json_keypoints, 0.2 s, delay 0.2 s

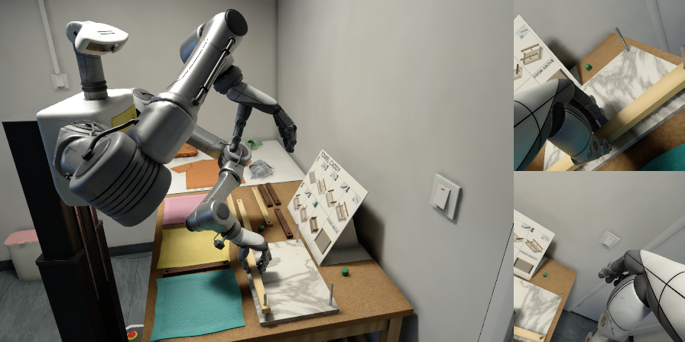R 499 -260 515, 0 0 -100, 100 0 0, 104, tips 9 -10 133, 25 112 135, 7 113 135, -11 113 131. L 479 -109 56, 1 4 -100, -99 -11 -2, 18, tips 16 -32 134, 25 -67 135, 6 -67 134, -12 -65 131. Base. Camera 465 -1010 771, 3 92 -39, 100 -4 -2
{"right": {"points": [499.2, -260.1, 635.2, 437.1, -260.0, 515.4, 560.8, -259.8, 515.1], "thumb": [8.8, -10.0, 133.1], "index": [24.9, 112.2, 134.9], "middle": [6.5, 112.7, 135.3], "ring": [-11.4, 113.1, 131.4]}, "left": {"points": [477.3, -114.1, 176.0, 459.7, -111.0, 55.8, 497.9, -106.7, 56.5], "thumb": [15.5, -31.9, 133.8], "index": [25.3, -66.6, 135.1], "middle": [6.4, -66.5, 134.2], "ring": [-11.6, -65.0, 131.3]}, "base": [0.0, 0.0, 0.000]}

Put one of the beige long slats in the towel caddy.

{"right": {"points": [499.1, -260.2, 635.0, 437.0, -260.1, 515.1, 560.7, -260.0, 514.9]}, "left": {"points": [476.5, -113.0, 159.3, 466.7, -110.3, 39.1, 490.2, -107.7, 39.6], "thumb": [10.5, -57.9, 123.9], "index": [23.6, -52.9, 130.2], "middle": [5.9, -58.9, 131.0], "ring": [-11.3, -61.3, 129.6]}}
